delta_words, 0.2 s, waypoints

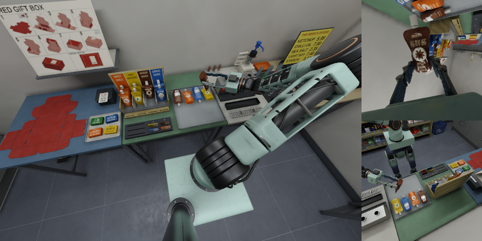R 162 508 587, -87 21 46, -36 36 -86, 53. Base. Camera 758, 0 87 50, 100 0 0

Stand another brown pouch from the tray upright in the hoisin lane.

R right 19 down 13 near 25 tipnear 5 ccw 2 tipleft 1 close 1 B500500500
